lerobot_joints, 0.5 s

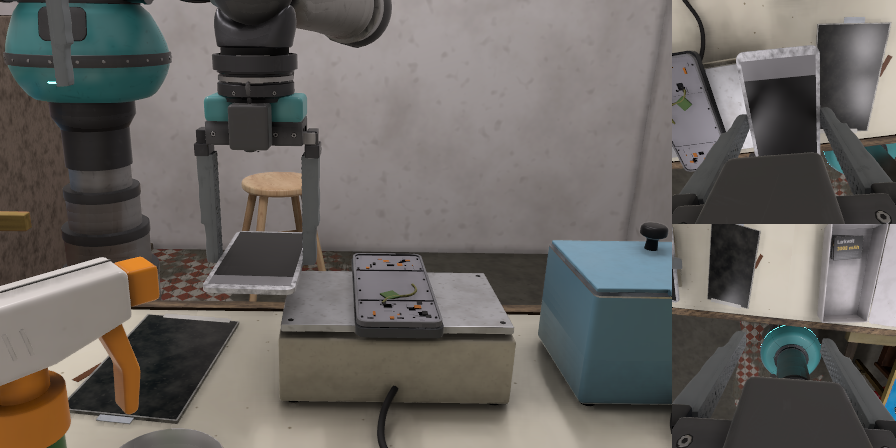R joints 97 4 -79 80 -85 103 -102, 393 77 269, 0 0 -100, 0 -100 0, 80. L joints 67 54 -64 83 75 -95 21, 460 310 121, 1 1 -100, -7 -100 -1, 75. Torso joints 197. Camera 989 369 323, -95 1 -32, 1 100 1
{"right_j1.pos": 97.0, "right_j2.pos": 4.0, "right_j3.pos": -78.6, "right_j4.pos": 80.3, "right_j5.pos": -85.0, "right_j6.pos": 102.9, "right_j7.pos": -102.4, "right_grip.pos": 100, "left_j1.pos": 67.3, "left_j2.pos": 53.5, "left_j3.pos": -64.1, "left_j4.pos": 82.7, "left_j5.pos": 75.1, "left_j6.pos": -95.1, "left_j7.pos": 21.1, "left_grip.pos": 94, "t1.pos": 197.0}

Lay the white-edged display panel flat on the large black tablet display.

{"right_j1.pos": 96.9, "right_j2.pos": 4.0, "right_j3.pos": -78.6, "right_j4.pos": 80.4, "right_j5.pos": -85.0, "right_j6.pos": 102.8, "right_j7.pos": -102.3, "right_grip.pos": 100, "left_j1.pos": 62.9, "left_j2.pos": 44.0, "left_j3.pos": -66.9, "left_j4.pos": 86.5, "left_j5.pos": 70.3, "left_j6.pos": -91.8, "left_j7.pos": 30.9, "left_grip.pos": 86, "t1.pos": 197.0}
